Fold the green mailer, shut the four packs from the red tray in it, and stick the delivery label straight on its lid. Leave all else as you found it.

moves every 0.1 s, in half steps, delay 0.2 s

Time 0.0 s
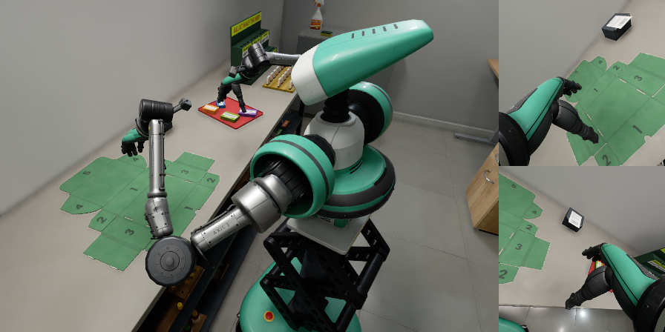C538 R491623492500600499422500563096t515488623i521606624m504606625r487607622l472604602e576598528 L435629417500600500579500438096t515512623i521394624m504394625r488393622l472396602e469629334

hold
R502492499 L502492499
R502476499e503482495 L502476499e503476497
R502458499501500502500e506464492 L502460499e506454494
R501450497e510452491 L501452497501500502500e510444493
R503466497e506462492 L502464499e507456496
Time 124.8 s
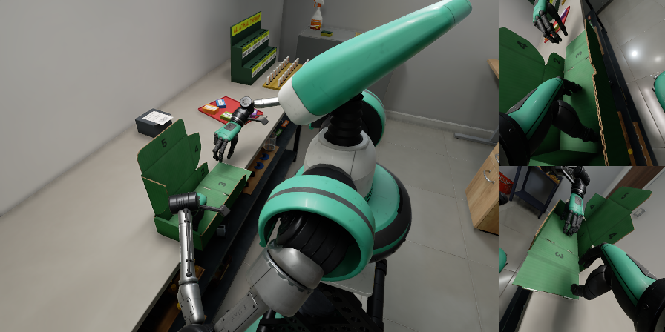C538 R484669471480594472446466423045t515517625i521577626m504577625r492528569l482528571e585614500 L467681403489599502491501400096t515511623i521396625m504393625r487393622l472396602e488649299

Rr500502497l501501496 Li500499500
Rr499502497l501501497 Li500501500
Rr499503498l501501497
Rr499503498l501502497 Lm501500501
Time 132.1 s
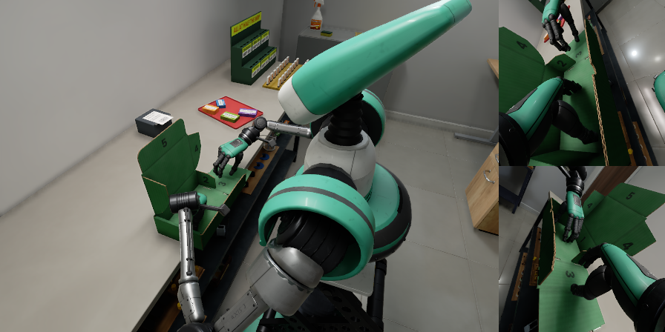C538 R490673457472592473436461433045t515517625i521577626m504577625r490538558l479538554e598645481 L467681403489599502491501400096t516510622i521394624m504393625r487393622l472396602e487649299

hold
hold
hold
Lm502505502
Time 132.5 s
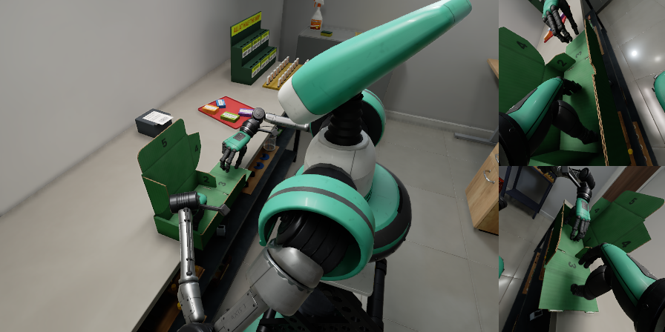C538 R492673461476593472442463428045t515517625i521577626m504577625r490538558l479538554e597645482 L467681403489599502491501400096t516510622i521394624m504393625r487393622l472396602e487649299

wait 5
Lm502506502
hold
Lm502506503
hold
hold
hold
Lm501506502
hold
Lm501506501
hold
hold
hold
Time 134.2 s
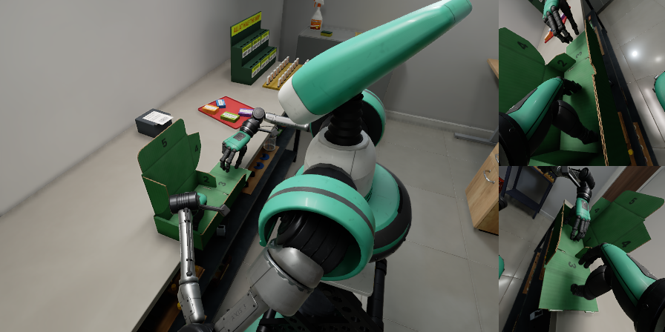C538 R492673461476593472442463428045t515517625i521577626m504577625r490538558l479538554e597644482 L467681403489599502491501400096t516510622i521394624m504393626r487393622l472396602e488649299

hold
hold
hold
Lm502506502
Lt502498500
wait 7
Lm501507502
hold
hold
hold
R528502504501494499500
R559502504501486499500 Lm502507502
R583502504503482497500
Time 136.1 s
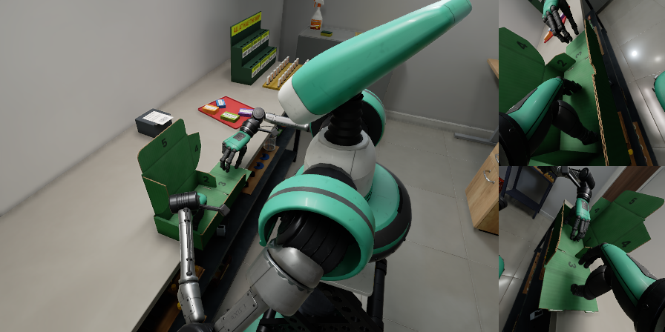C538 R492673461476593472442463428045t515517625i521577626m504577625r490538558l479538554e598644482 L467681403489599502491501400096t516511622i521394624m504393625r487393622l472396602e488649299

R591502500503482497500
R591502485502486496500
R580502471500492497500
R542502460
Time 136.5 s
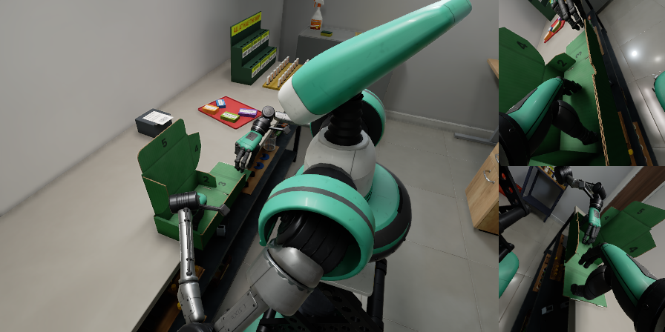C538 R510673462480594471450465421045t515517625i521577626m504577625r490538558l479538554e611641478 L467681403489599502491501400096t516511622i521394624m504393625r487393622l472396602e488649299

R504502455
R481502454 Lt502498501
R471502461
R448500486500496500500
